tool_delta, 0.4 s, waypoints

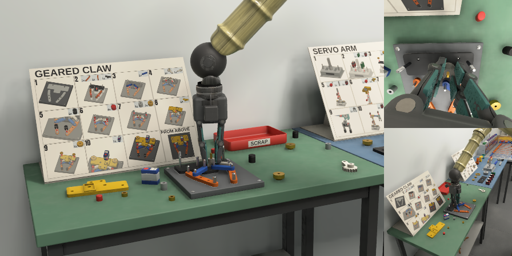R 33 378 1254, 0 100 0, 100 0 4, 20. Base. Camera 1188, -1 24 97, 100 4 0

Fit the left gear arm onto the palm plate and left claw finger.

R499501461500500501500 B500500500
